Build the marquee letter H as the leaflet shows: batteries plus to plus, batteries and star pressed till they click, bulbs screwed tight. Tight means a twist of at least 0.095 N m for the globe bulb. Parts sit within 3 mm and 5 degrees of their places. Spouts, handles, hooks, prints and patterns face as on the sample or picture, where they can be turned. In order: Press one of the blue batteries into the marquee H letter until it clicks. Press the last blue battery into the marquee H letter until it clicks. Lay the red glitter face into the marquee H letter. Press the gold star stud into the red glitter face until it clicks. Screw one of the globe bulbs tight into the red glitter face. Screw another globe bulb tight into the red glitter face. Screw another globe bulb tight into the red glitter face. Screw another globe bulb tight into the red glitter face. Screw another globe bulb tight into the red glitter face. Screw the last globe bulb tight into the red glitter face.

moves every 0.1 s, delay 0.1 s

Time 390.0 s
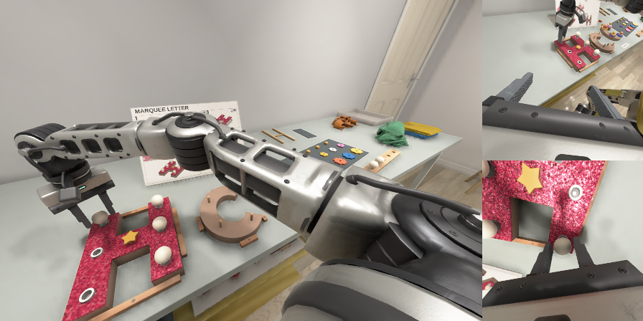C532 R407589319500600500450500413040e480531314 L388548228523556580596500472110e406574150 E456532

R500500500500488500500
hold
R500500500500500500489
hold
hold
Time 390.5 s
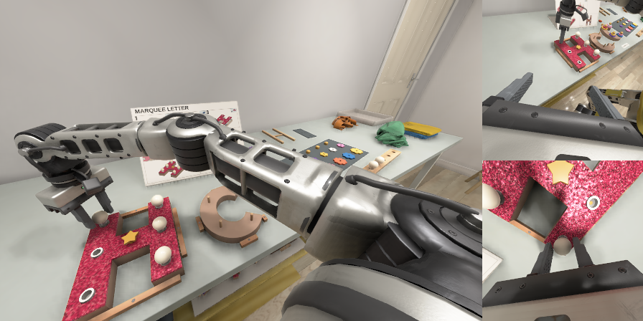C532 R407589319500600500478500403031e480531314 L388548228523556580596500472110e406574150 E456532

hold
R500500500500504500500
R500500500500523500500
R500500500500543500500
R500500500500553500500
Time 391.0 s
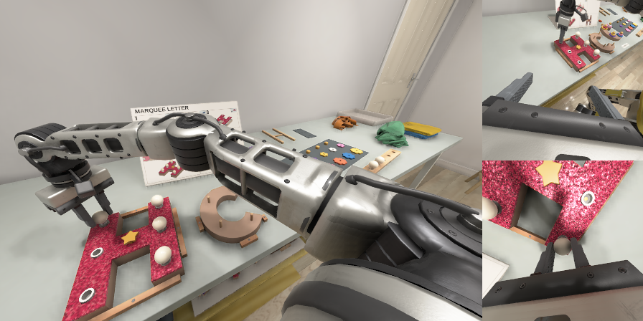C532 R407589319500600500448499415031e480531314 L388548228523556580596500472110e406574150 E456532

R500500500500555500500
R500500500500556500500
R500500501500556500500
R500500500500556500500
R500500500500555500500e500495499
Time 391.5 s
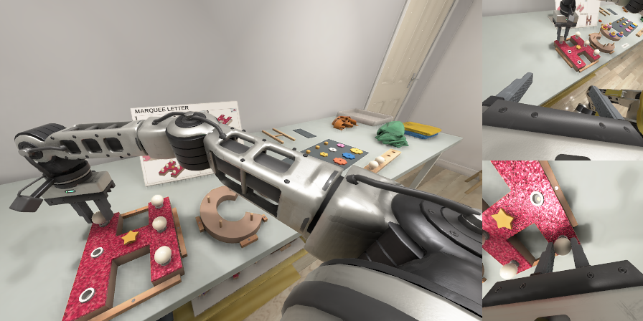C532 R407589319500600500401500489031e480531314 L388548228523556580596500472110e406574150 E456532

R500500500500555500500
R500500500500556500500
R500500500500556500500
R500500500500555500500
R500500500500555500500
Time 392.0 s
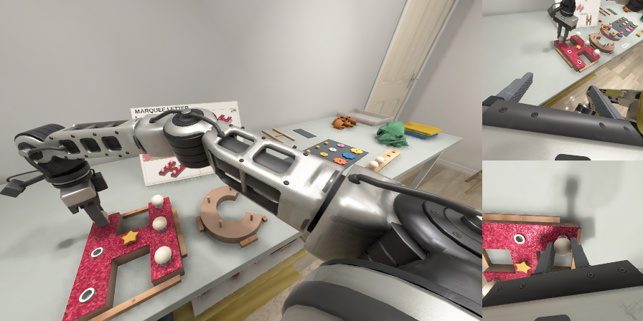C532 R407589319500600500447500585031e479529314 L388549228523556580596500472110e406574150 E456532

R500500500500556500500
R500500500500556500500
R500500500500556500500
R500500499500555500500
R500500499500555500500
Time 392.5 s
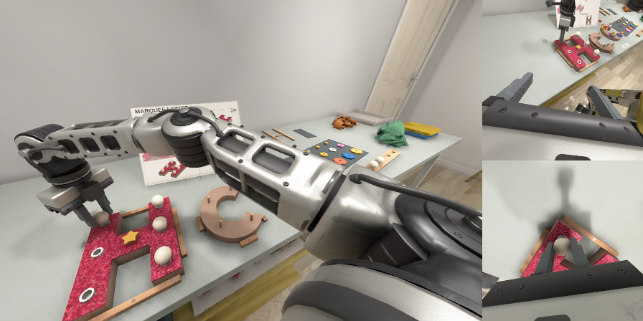C532 R407589319500600500544500590031e479528313 L388549228523556580596500472110e406574150 E456532

R500500500500556500500
R500500500500556500500e499494497
R500500500500556500500
R500500500500555500500
R501500500500555500500
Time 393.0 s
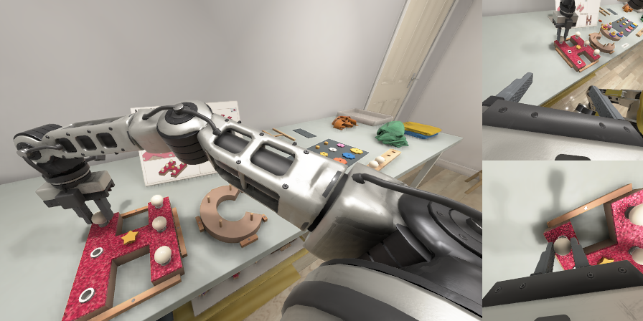C532 R407589319500600500600500509031e479526312 L388548228523556580596500472110e406573150 E456532

R500500500500556500500
R500500500500556500500
R500500500500552500500
R500500500500533500500
hold
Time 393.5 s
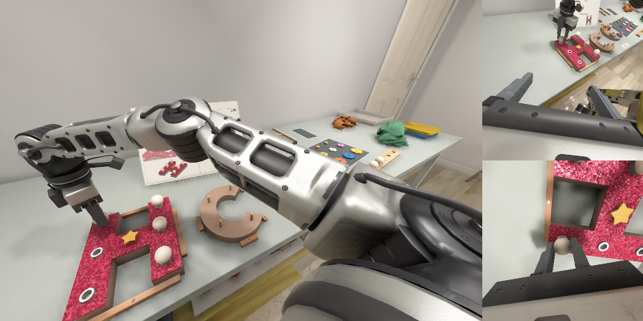C532 R407589319500600500572500430031e479525312 L388548228523556580596500472110e406573150 E456532

R500500500500502500500
hold
hold
R500500500500500500509
hold
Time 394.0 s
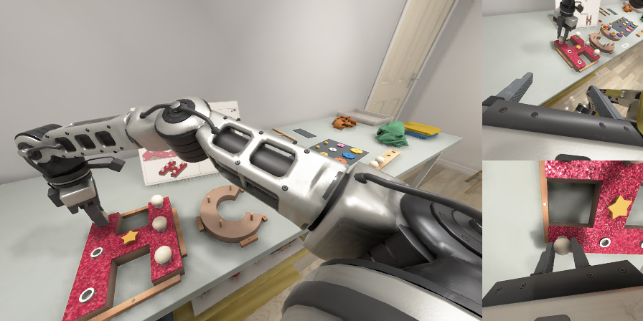C532 R407589319500600500568500427037e479525312 L388548228523556580596500472110e406573150 E456532

hold
hold
R500500500500496500500
R500500500500477500500
R500500500500457500500
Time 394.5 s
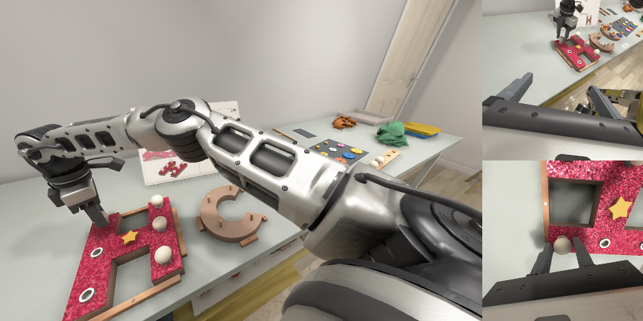C532 R407589319500600500578500437040e479525312 L388548228523556580596500472110e406573150 E456532

R500500500500447500500
R500500500500445500500
R500500501500444500500
R500500501500444500500
R500500500500444500500
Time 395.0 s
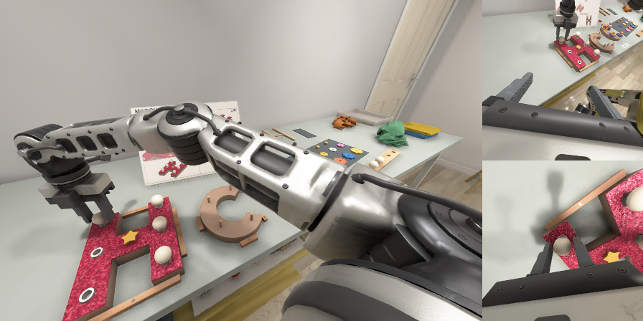C532 R407589319500600500595500531040e479527313 L388548228523556580596500472110e406573150 E456532

R500500500500445500500
R500500500500445500500
R500500500500444500500
R500500500500444500500
R500500500499445500500
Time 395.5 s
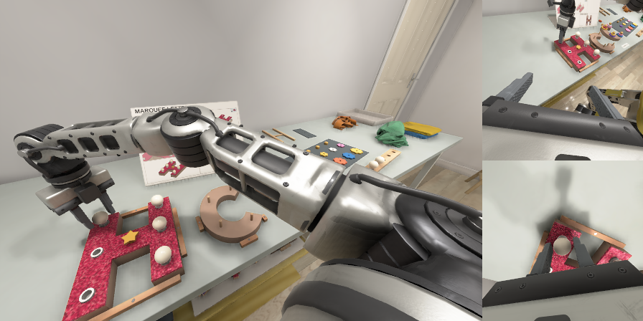C532 R407589319500600500523500597040e479529313 L388548228523556580596500472110e406573150 E456532

R500501500499445500500
R500500500500444500500
R500500500500444500500
R500500500500445500500
R500500499500445500500
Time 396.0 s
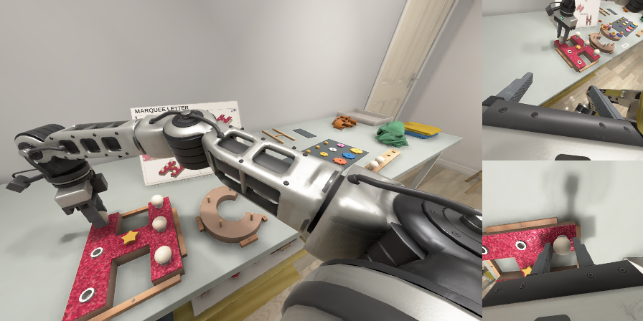C532 R407589319500600500429500571040e479530314 L388548228523556580596500472110e406573150 E456532

R500500500500444500500
R500500500499444500500
R500500500499445500500
R500500500500445500500
R500500500500444501500
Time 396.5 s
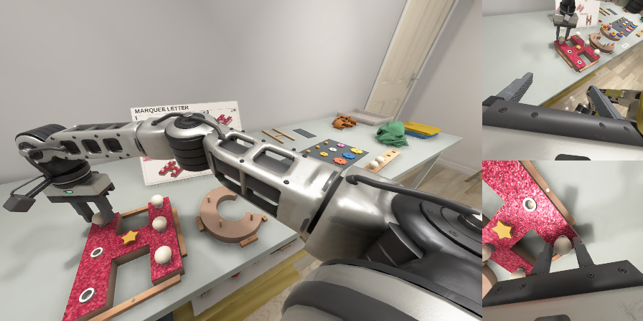C532 R407589319500600500403500477040e479531314 L388548228523556580596500472110e406573150 E456532

R500500500500444500500
R500500500500445500500e500497499
R500500500500445500500
R500500500500448500500
R500501500500467500500
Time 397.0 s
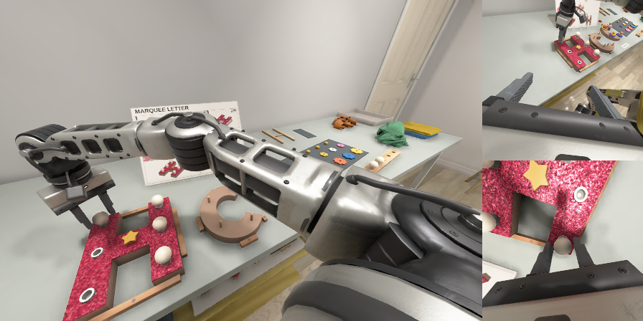C532 R407590319500600500467500406040e479531314 L388548228523556580596500472110e406574150 E456532

R500500500500487500500
hold
R500500500500500500489
hold
hold
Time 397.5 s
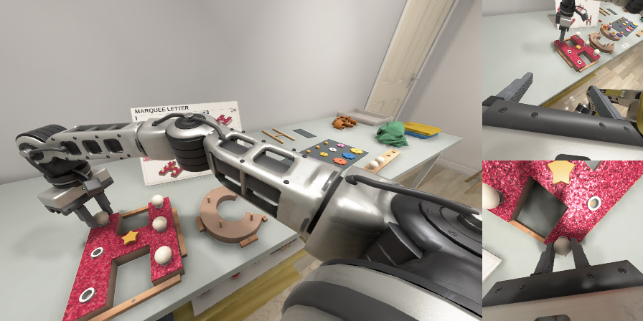C532 R407590319500600500478500402031e479531314 L388548228523556580596500472110e406574150 E456532

hold
R500500500500504500500
R500500500500524500500
R500500500500545500500
R500500500500555500500
R500500500500556500500
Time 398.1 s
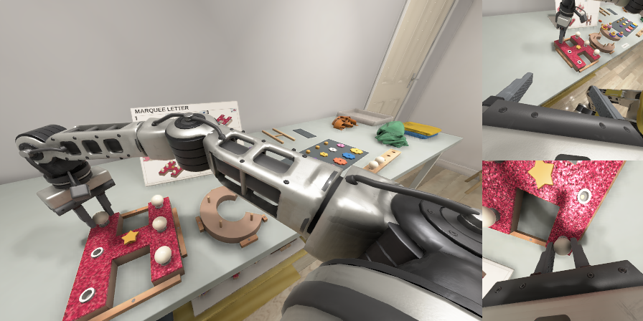C532 R407590319500600500447500415031e479531314 L388548228523556580596500472110e406574150 E456532

R500500500500556500500
R500500500500557500500
R500500500500557500500
R500500500500557500500
R500500500500557500500
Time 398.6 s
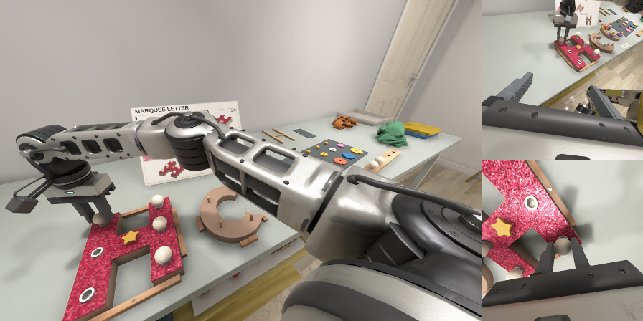C532 R407590319500600500400500502031e479531314 L388548228523556580596500472110e406574150 E456532

R500500500500557500500
R500500500500557500500
R500500500500557500500
R500500500500557499500
R500500500500557499500
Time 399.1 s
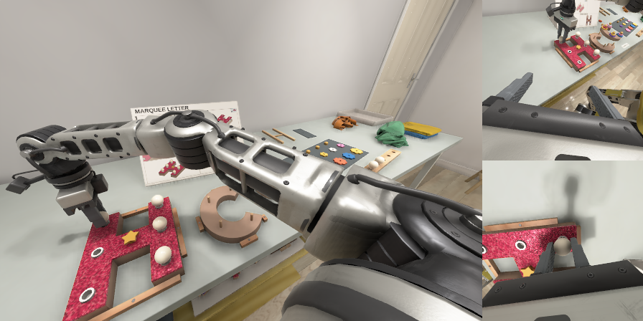C532 R407590319499600500452500588031e480530314 L388548228523556580596500472110e406574150 E456532

R500500500500557500500e500495499
R500500500500557500500
R501500500500557500500
R500500500500557500500
R500500500500557500500
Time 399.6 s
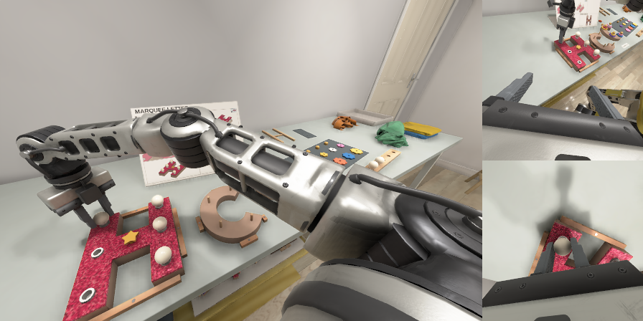C532 R407590319500600500560500580031e479528313 L388549228523556580596500472110e406574150 E456532

R500500500500557500500
R500500499500557500500
R500500500500557499500
R500500500500557499500
R500500500500557500497
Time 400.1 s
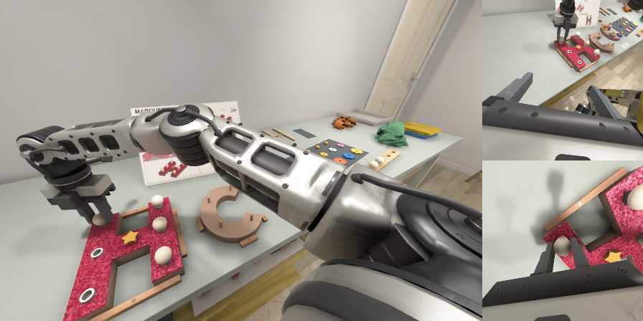C532 R407590319500600500599500489032e479527313 L388549228523556580596500472110e406574150 E456532

R500500500500557500500
R500500501500558500500e499493497
R501500501500559500500
R500500500500555500500
R500500499500535500500
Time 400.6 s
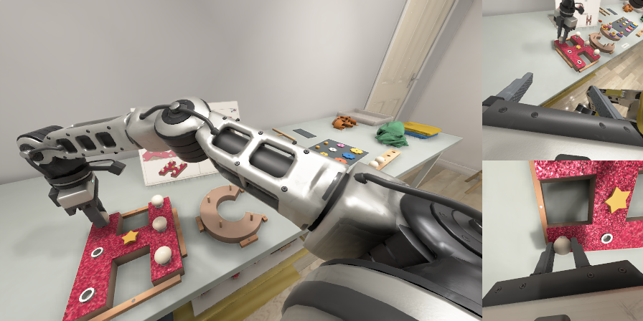C532 R407590319500600500542500409032e479524312 L388549228523556580596500472110e406574150 E456532

R500500500500514500500
hold
hold
R500500499500501499512
hold
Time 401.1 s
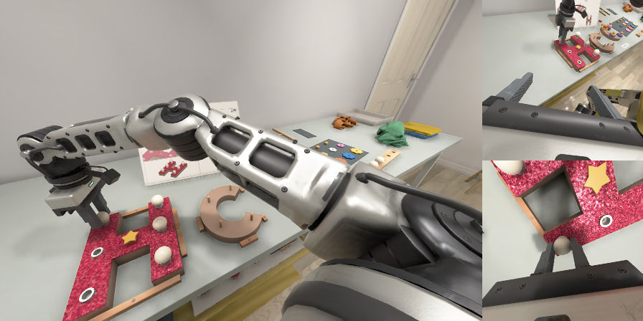C532 R407590319500600500522500402031e478524311 L388548228523556580596500472110e406574150 E456532

hold
hold
R500496501
R500489500
R502481501
R506474502
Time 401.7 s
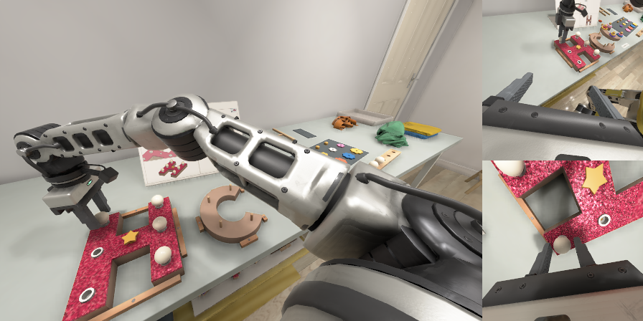C532 R407587319500600500521500402043e479522311 L388549228523556580596500472110e406574150 E456532

R517476505502498499500
R533484510504496498500
R546493514505495497500
R551497516505494497500
R553498515505494497500
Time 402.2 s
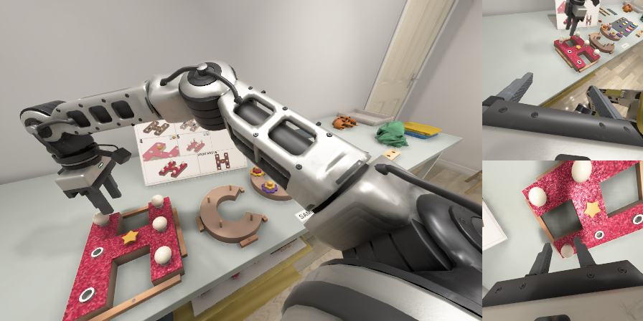C532 R423579324503600506527505404043e495510322 L388548228523556580596500472110e406574150 E456532

R554498516505494496500
R554499516505494495500
R554499516505493495500
R554499516505493496500
R554499516505494496500
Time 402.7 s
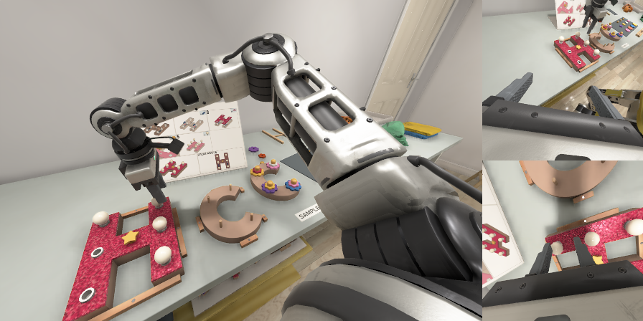C532 R449578331508599515537511408043e514503330 L388549228523556580596500472110e406574150 E456532

R553499516506494495500
R553499515506494495500
R553500515505494495505e548510507
R554500516505495495500e552524509
R554500517505495495500e553529506
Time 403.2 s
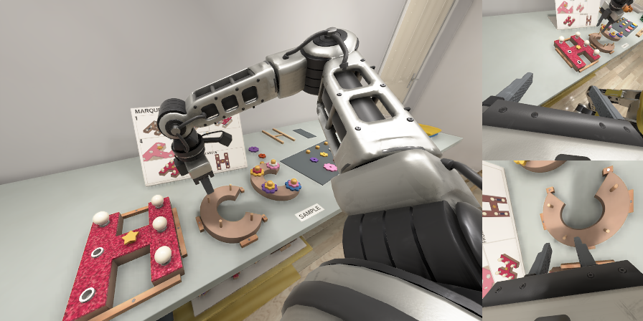C532 R480577341513595527550518415048e545506335 L388548228523556580596500472110e406574150 E456532

R554500516505494494500e553531501
R553500516505494494500e552530495
R554501517505495494500
R553501516505495494500
R553502516505494494500
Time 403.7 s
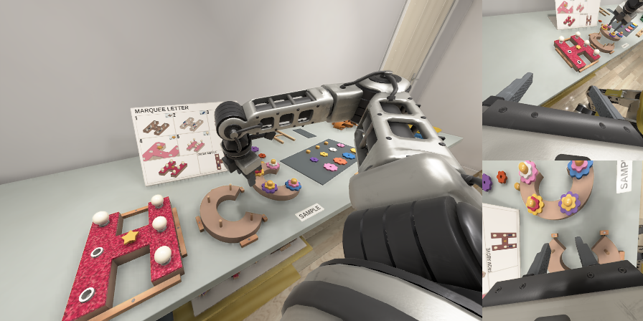C532 R509577349518591537560520422048e574523331 L388548228523556580596500472110e406573150 E456532

R553502516505494494500
R554502516505495494500
R554502516504495494500e538541463
R554502516504495494500e534534458
R555502517505496493500
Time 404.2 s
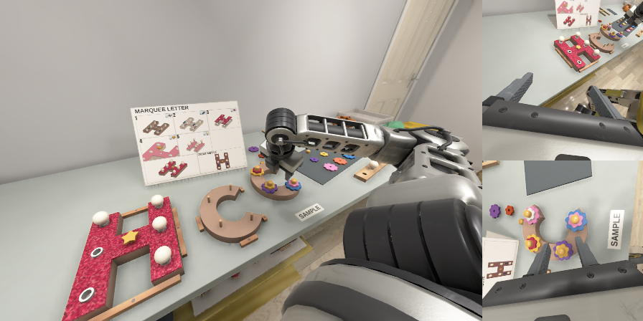C532 R537578358522586547570520431048e596545313 L388548228523556580596500472110e406574150 E456532

R554503517505495493500
R554503517505495493500
R554503517505495494500e515517457
R553503517505495494500e511515460
R553504517504496493500e508511466
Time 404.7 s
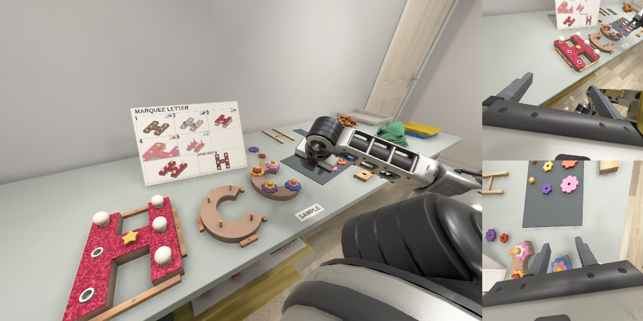C532 R566580367526578556577517439048e606556289 L388549228523556580596500472110e406574150 E456532

R552504517504496493500e507506469
R552504517504495493500e505504472
R553504516505495493500e503503476
R553505516505496494500e502503480
R552505515504496494500e501502485
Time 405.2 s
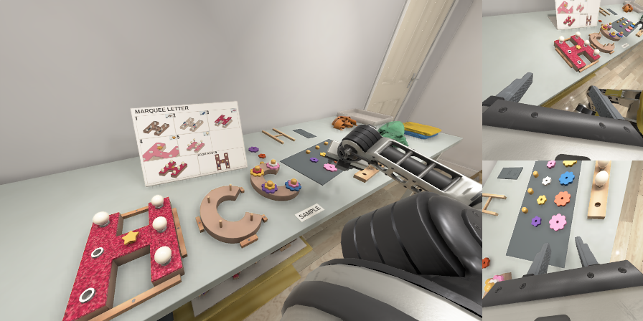C532 R594582375531570564584512447048e608559276 L388549228523556580596500472110e406574150 E456532

R552505515504496493500e501500489
R552505515504496493500e501499492
R551505514504496493500e501499496
R546504512504496493500
R538504510504497494500
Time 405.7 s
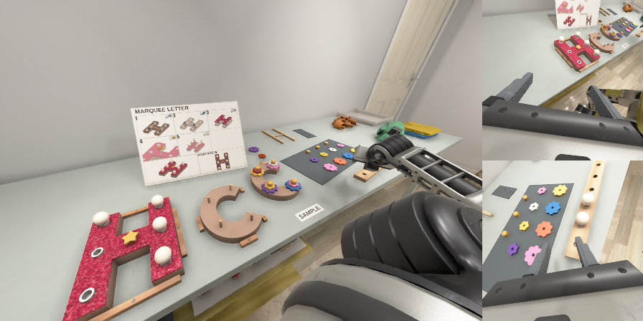C532 R622585383534561571589504454048e609558272 L388548228523556580596500472110e406574150 E456532

R528503509503498496500
R520502507502498497500
R513501504
R509501502
R505501502501500499500
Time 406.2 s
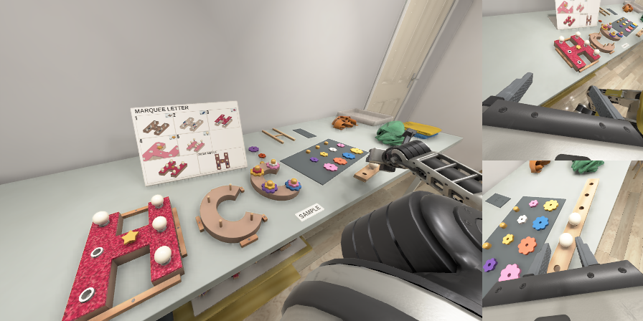C532 R635586386535556575590500457048e609556274 L388548228523556580596500472110e406573150 E456532

hold
R501500500500500500500
hold
hold
hold
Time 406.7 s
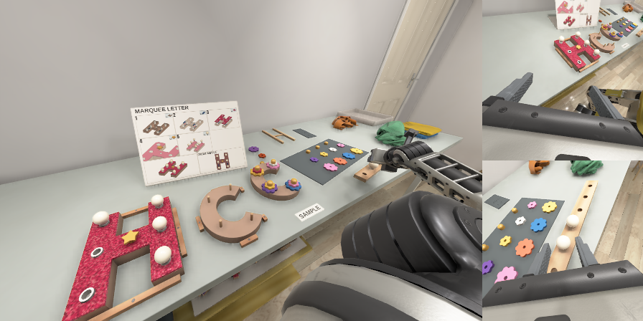C532 R636586387536556575590500457048e609556274 L388548228523556580596500472110e406573150 E456532

R501507504
R504514509
R505516511
R505514510
R504510508
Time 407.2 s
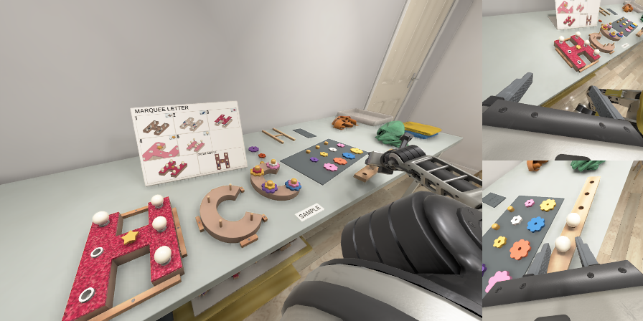C532 R637591390535556575590500457048e608557277 L388548228523556580596500472110e406573150 E456532

R503507506
R501504503
R500502502
hold
hold
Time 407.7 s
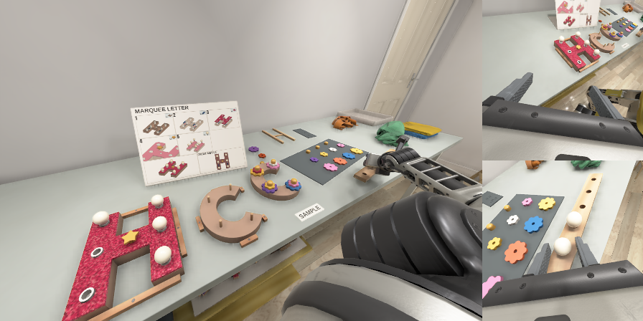C532 R638594393535556575590500457048e608558280 L388548228523556580596500472110e406573150 E456532

hold
R500500499500500500481
hold
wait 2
R500496500500500500497
R500488500e501497500
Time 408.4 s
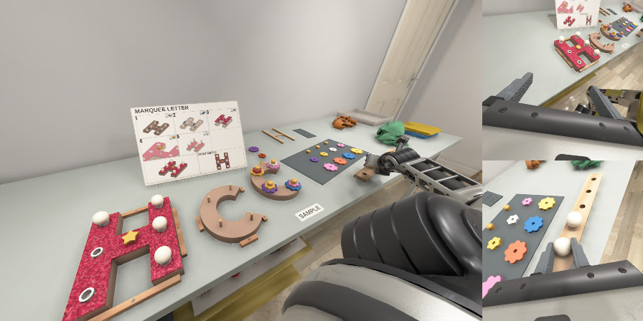C532 R638594393536556575590500457031e608558280 L388548228523556580596500472110e406573150 E456532

R494481501499498500500e502493500
R483477500496494500500e503489498
R470478500494489499500
R459482500492486499500
R453486499491484499500
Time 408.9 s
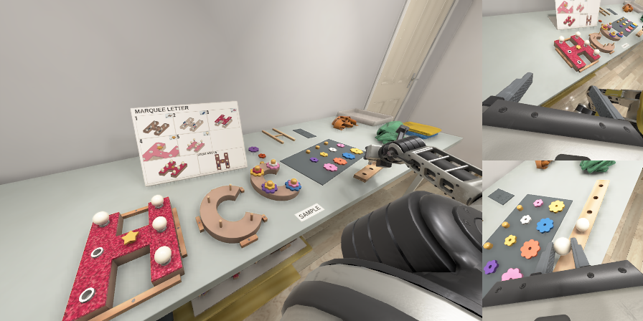C532 R629584392528560575595497468031e609552279 L388549228523556580596500472110e406574150 E456532

R450488496491483500500
R449489493492484500500e501493501
R448489491493485500500e501495500
R447490489494485500500e501494500
R446491486494485500500e500496502
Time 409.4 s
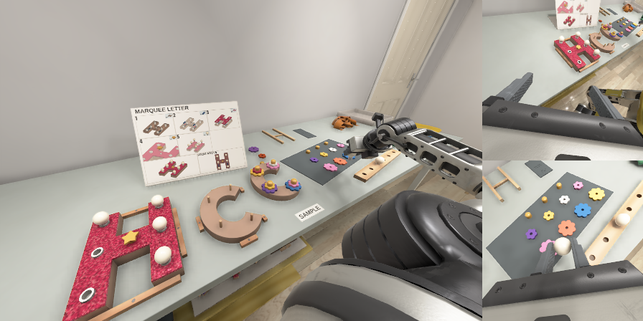C532 R605578390509570571600493494031e610547280 L388548228523556580596500472110e406573150 E456532

R445492484495486501500
R445492484496487501500
R446493482496487500500e499496507
R446494481496487501500e499499507
R447495480496487501500e499499508
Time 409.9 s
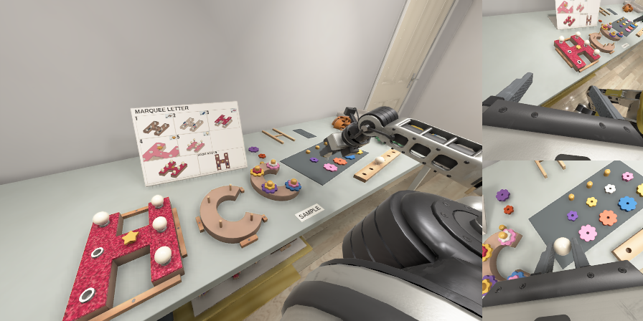C532 R573573380490577563597494523031e610545282 L388548228523556580596500472110e406573150 E456532

R447495480497487501500e498497511
R447495478497487501500e497498513
R447496477498488501500e496498515
R447496477498488502500e494497519
R447497478498488502500e493496522
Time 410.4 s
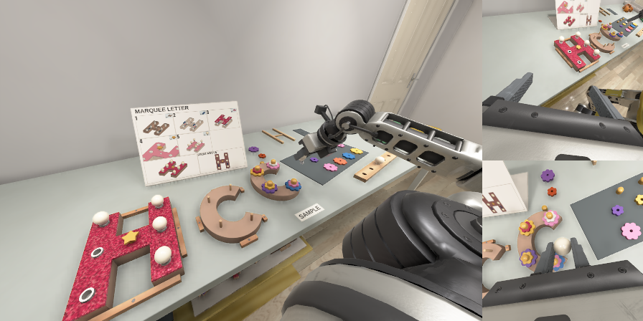C532 R545571368475579556590497544031e608544289 L388549228523556580596500472110e406574150 E456532

R447497479498488502500e492495525
R447497480498487502500e487494530
R446498481499487502500e484494533
R445499482500487502500
R445500482499487502500
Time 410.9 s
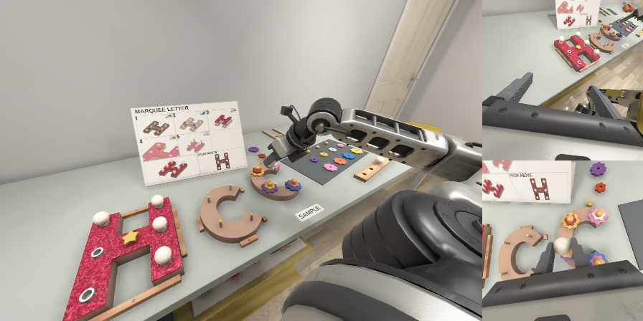C532 R516570357461580546577501564031e601540306 L388549228523556580596500472110e406574150 E456532

R445499483499487503500
R446500483500488503500
R447501481500488503500
R448501477500487503500
R449501474501487504500
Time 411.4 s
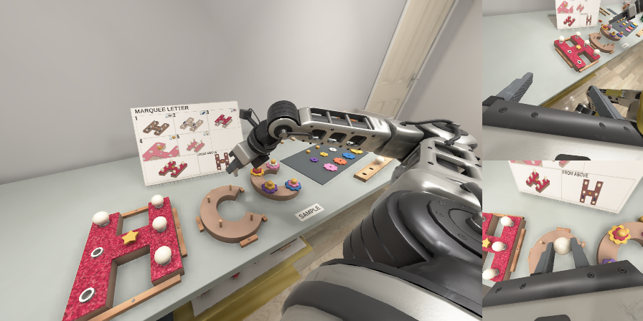C532 R490570349449578536562504578031e589536321 L388548228523556580596500472110e406574150 E456532

R451501471501487504500
R453502468501487504500e464495523
R455502467502487505500e464495520
R455503465502487505500e459494518
R455504464502487505500
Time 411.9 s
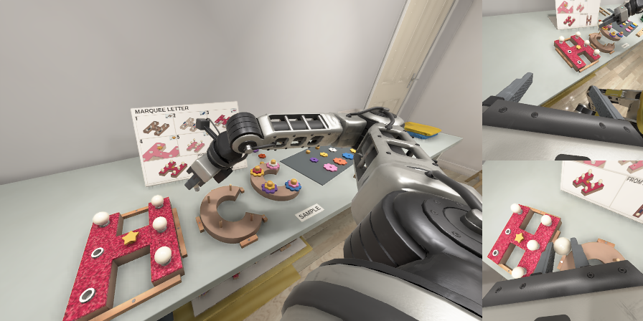C532 R462571331436573523539506592031e565533337 L388549228523556580596500472110e406574150 E456532

R454503466502486505500
R454504467502486506500
R453504468502487506500
R452505469503487507500e454506505
R452505471503486507500
